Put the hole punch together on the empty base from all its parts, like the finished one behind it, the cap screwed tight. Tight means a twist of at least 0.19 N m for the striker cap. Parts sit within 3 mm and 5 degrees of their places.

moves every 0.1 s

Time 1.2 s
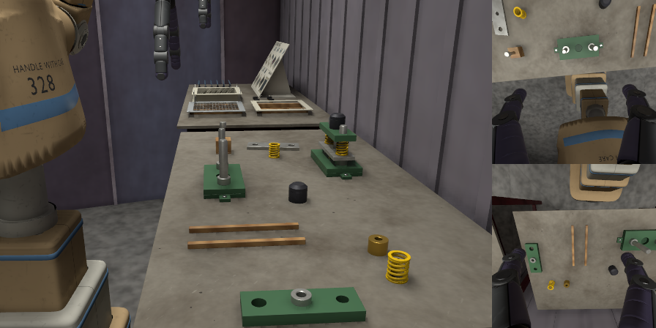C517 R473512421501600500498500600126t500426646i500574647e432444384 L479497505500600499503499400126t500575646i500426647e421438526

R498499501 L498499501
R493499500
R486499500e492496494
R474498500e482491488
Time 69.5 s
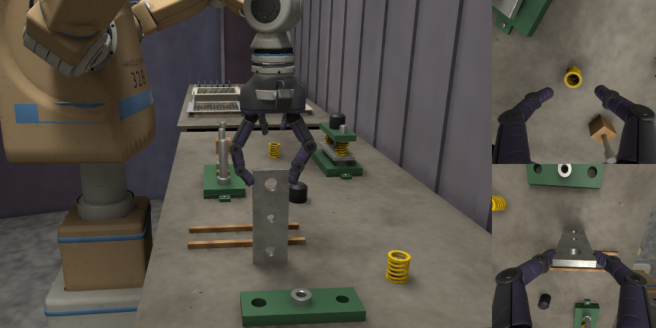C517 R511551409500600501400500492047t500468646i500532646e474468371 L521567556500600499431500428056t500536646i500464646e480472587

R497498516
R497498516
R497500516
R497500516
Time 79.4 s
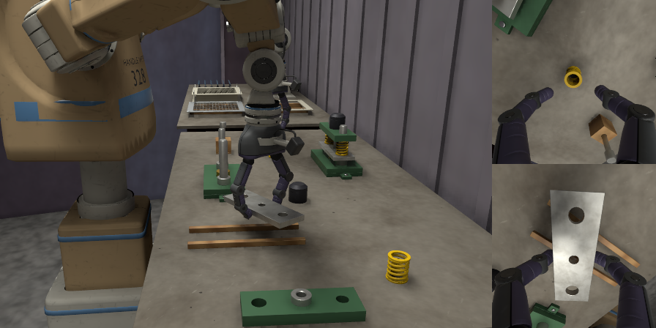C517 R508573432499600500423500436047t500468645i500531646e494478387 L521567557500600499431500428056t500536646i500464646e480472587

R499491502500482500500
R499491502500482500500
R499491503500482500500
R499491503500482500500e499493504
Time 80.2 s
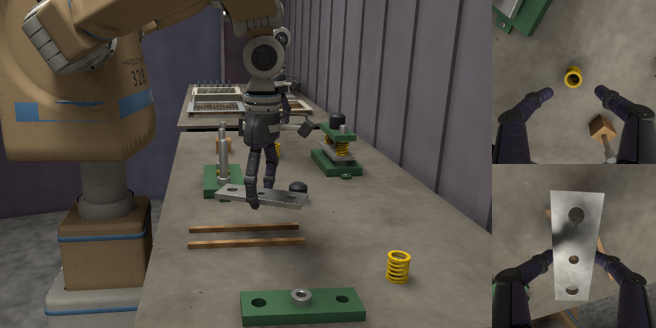C517 R508568434499600500465500406047t500468645i500531646e493474388 L521567557500600499431500428056t500536646i500464646e480472587

R498491505500482499500
R498489507500482500500
R498487509500482500500
R497486510500482500500e500490510
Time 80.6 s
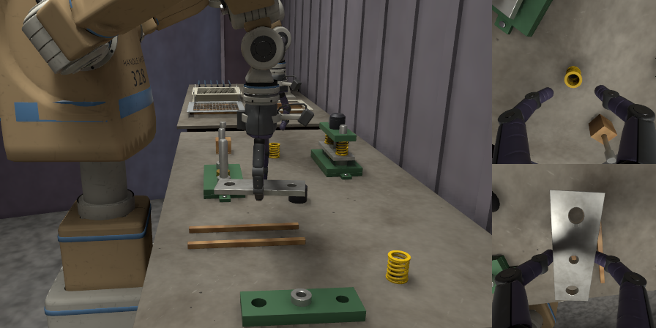C517 R507565437500600500491500400047t500468645i500531646e493472390 L521567557500600499431500428056t500536646i500464646e480472587

R497486510500482500500
R497486511500482500500
R498487511500482500500
R497487511500482500500
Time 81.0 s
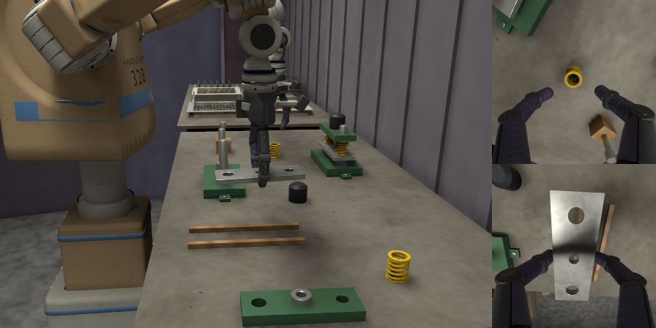C517 R507561441500600500517500401047t500468645i500531646e493468394 L521567557500600499431500428056t500536646i500464646e480472587

R497487512500482500500
R496487513500482500500
R496487513500481500500
R496487513500481500500e498491512
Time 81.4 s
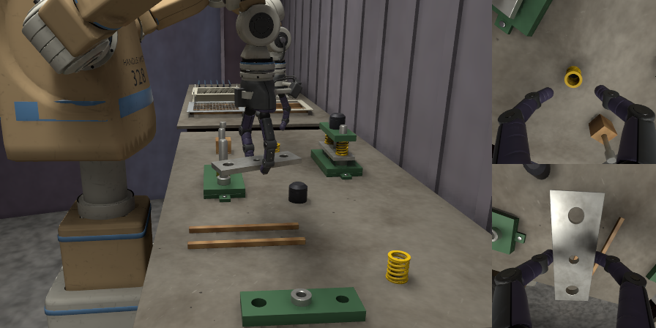C517 R505556446500600499543500409047t500468645i500531646e493465398 L521567557500600499431500428056t500536646i500464646e480472587

R496487513500482500500
R496487512500483500500
R497486512500482500500
R497487511500482500500
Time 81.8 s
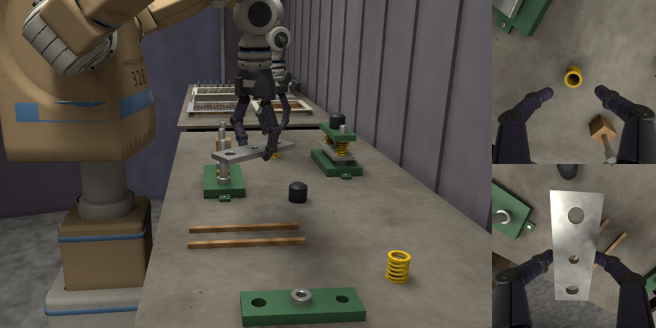C517 R505552451500600499564499423047t500468645i500531646e492461402 L521567557500600499431499428056t500536646i500464646e480472587

R497488511500482500500
R495490512500482500500
R494491513500482500500
R493491518500483500500e500493517
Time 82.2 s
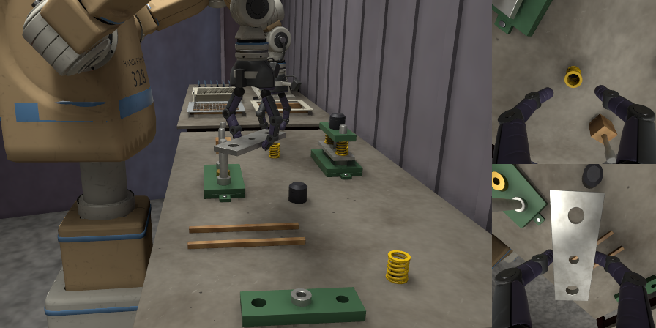C517 R503549456500600499582499442047t500468645i500531646e491459406 L521567557500600499431499428056t500536646i500464646e480472587

R491491523500484500500
R489493527500485500500
R488496528500486500500
R488497529501486500500
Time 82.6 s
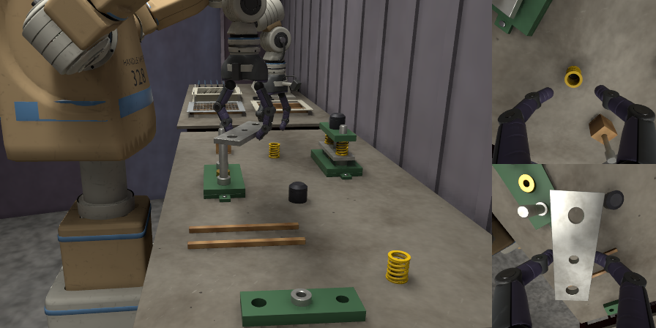C517 R500548467500600499592499461047t500468645i500531646e492457416 L521567557500600499431499428056t500536646i500464646e480472587

R488497528501486500500
R488497528500486500500e498497528
R487497528500487500500
R488497528501487500500
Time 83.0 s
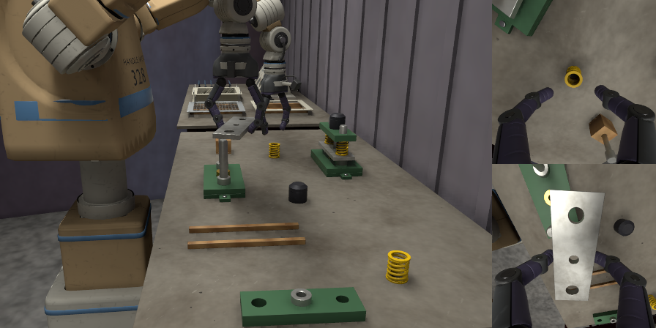C517 R495548479500600499598500480047t500468645i500531646e491456427 L521567557500600499431499428056t500536646i500464646e480472587

R488498528501486500500
R489497526500486500500
R487497527500486500500
R487498526501488500500
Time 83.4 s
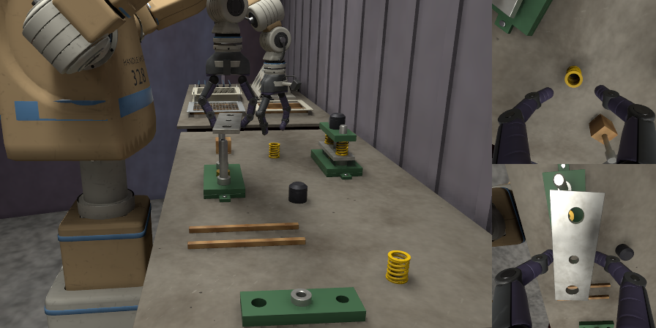C517 R491548491500600499600500500047t500468645i500531646e489456438 L521567557500600499431499428056t500536646i500464646e480472587

R487501525501490500500
R489504520500494500500
R492507514500497500500
R495507507
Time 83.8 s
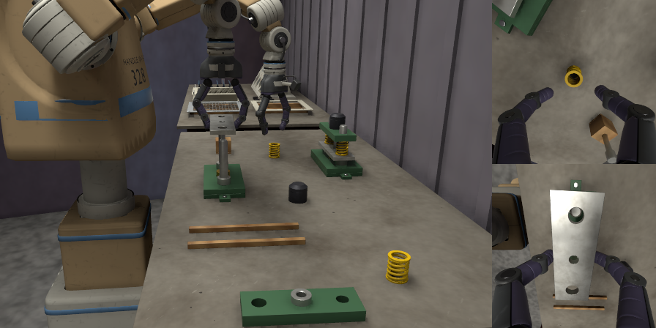C517 R487551499500600499600500508047t500468645i500531646e487458448 L521567557500600499431499428056t500536646i500464646e480472587

R498505501
hold
hold
hold
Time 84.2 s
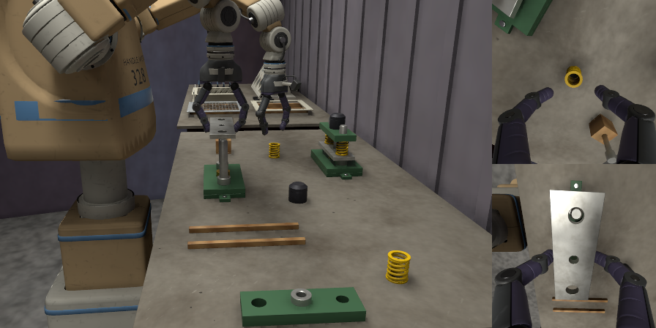C517 R487553499500600499600500508047t500468645i500531646e488459449 L521567557500600499431499428056t500536646i500464646e481472587

hold
R499498499
hold
Re504506499
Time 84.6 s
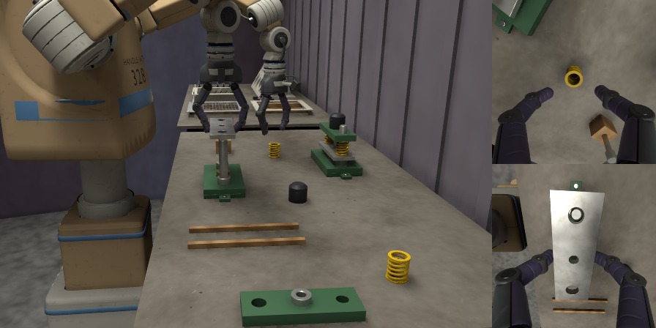C517 R487553499500600499600500508047t500468645i500531646e488459449 L521567557500600499431499428056t500536646i500464646e480472587

Re508511499
hold
R499498499499499499500
R499500500
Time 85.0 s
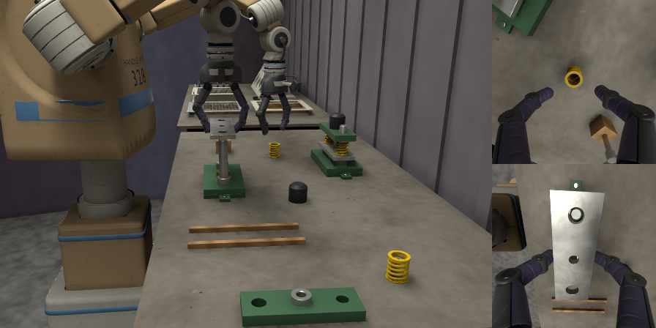C517 R487553499501600498600500509047t500468645i500531646e490462449 L521567557500600499431499428056t500536646i500464646e480472587

R499502500498499499500
R500503499
R500503499
R499503499
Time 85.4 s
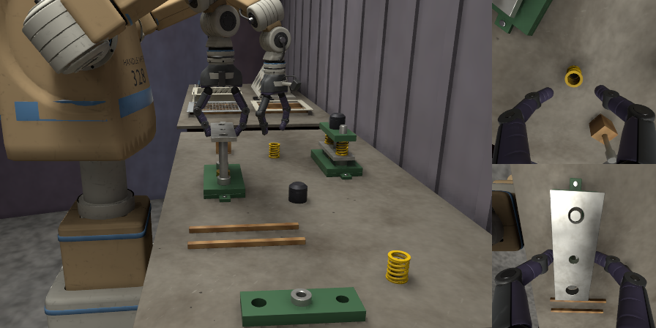C517 R488555499501600497600499509047t500468645i500531646e489463451 L521567557500600499431499428056t500536646i500464646e480472587

R498503499
R499503499
R499504500
R499504500
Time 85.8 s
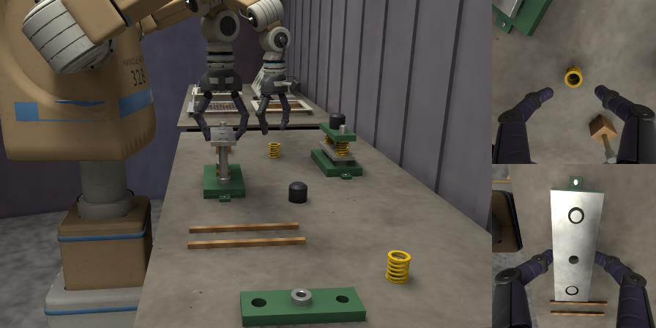C517 R487558499501600497600499509047t500468645i500531646e490464451 L521567557500600499431499428056t500536646i500464646e480472587

R499504500
R499504500
R499503500
R499504500
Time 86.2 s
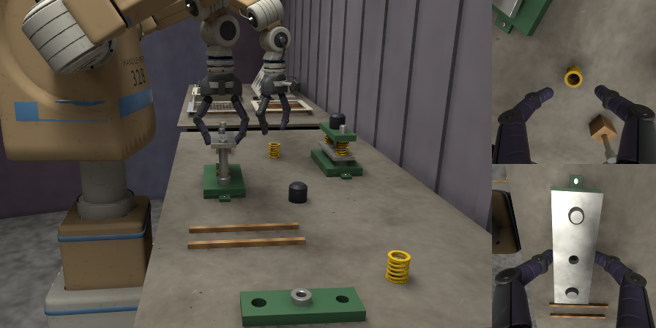C517 R487560499501600497600499509047t500468645i500531646e491466452 L521567557500600499431499428056t500536646i500464646e480472587

R499505501
R499496500
hold
hold
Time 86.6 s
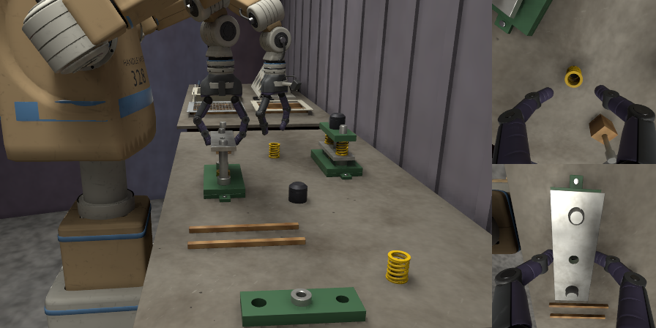C517 R487560499501600497600499509047t500468645i500531646e491466452 L521567557500600499431499428056t500536646i500464646e480472587

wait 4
R499497500
R499499500
R499501500501500500500
R499502500
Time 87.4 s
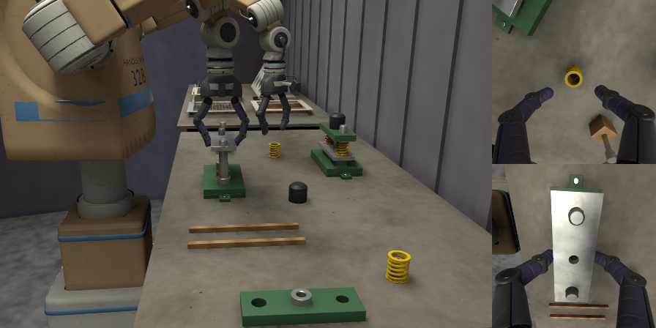C517 R487561499501600497600499509047t500468645i500531646e491466452 L521567557500600499431499428056t500536646i500464646e480472587

R499502500
R499503500501500500500
R499505500
R499505500
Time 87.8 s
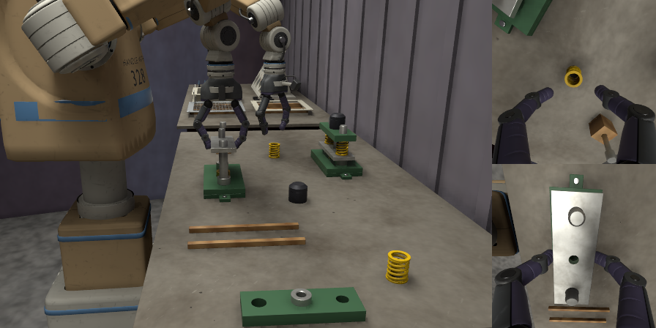C517 R487563499501600498600499509047t500468645i500531646e492468452 L521567557500600499431499428056t500536646i500464646e480472587

R499505500
R499505500
R499505500
R499505500
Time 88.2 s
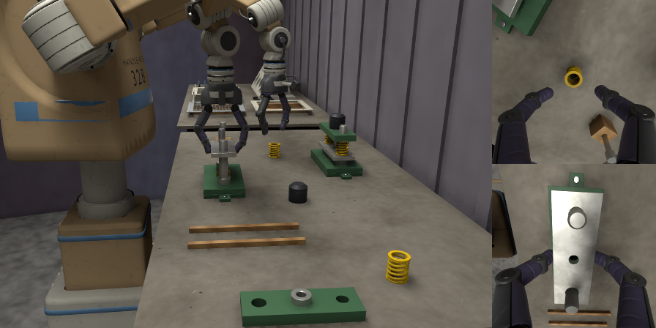C517 R487565499501600498600499509047t500468645i500531646e493469452 L521567557500600499431499428056t500536646i500464646e480472587

R499505500
R499505500
R499505500
R499505500
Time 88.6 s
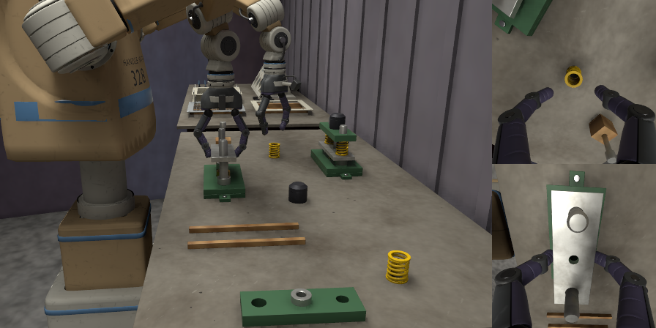C517 R487568499501600498600499509047t500468645i500531646e493471453 L521567557500600499431499428056t500536646i500464646e480472587

R499505500
R499506500
R499505500
R499505500
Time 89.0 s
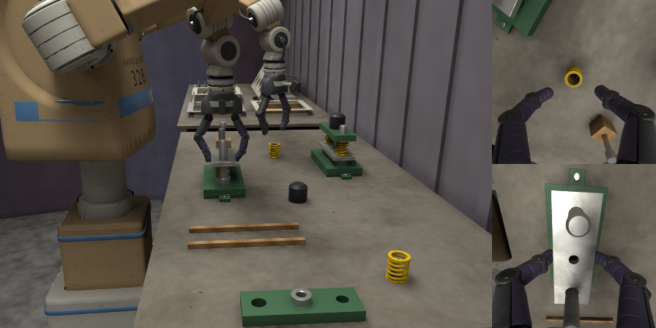C517 R487570499501600498600499509047t500468645i500531646e494473454 L521567557500600499431499428056t500536646i500464646e480472587

R499505500
R499505500
R499505501
R499505500
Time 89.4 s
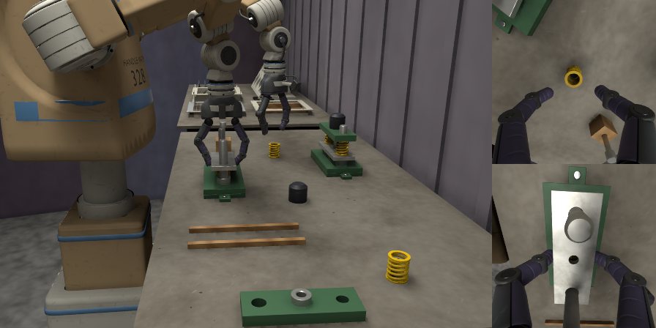C517 R487573499501600498600499509047t500468645i500531646e494474454 L521567557500600499431499428056t500536646i500464646e480472587

R499505500
R499505500
R499505501
R499504500
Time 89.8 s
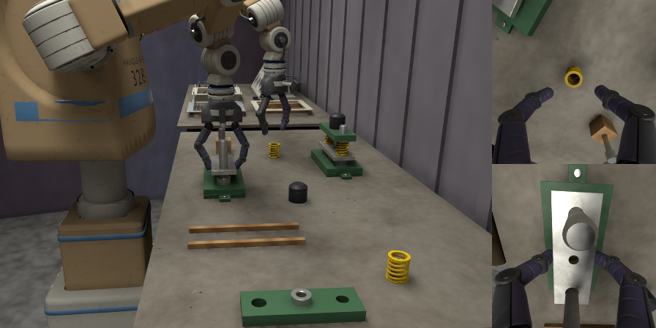C517 R487575499501600498600499509047t500468645i500531646e494476455 L521567557500600499431499428056t500536646i500464646e480472587

R499504500
R499501500
R499501500
hold
R499497499
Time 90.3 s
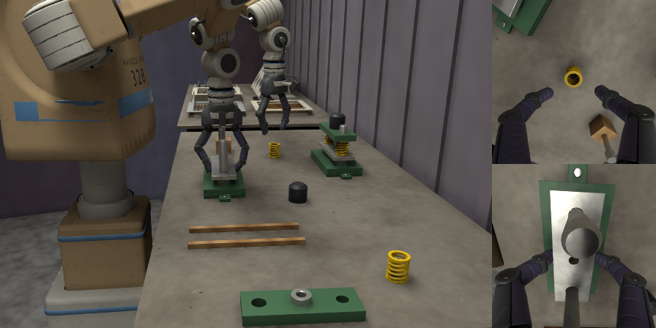C517 R487576499501600498600499509047t500468645i500531646e495477455 L521567557500600499431499428056t500536646i500464646e480472587

hold
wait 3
R499499499t500525492i500463486
Rt500510498i500485497
Rt500499500i500501500
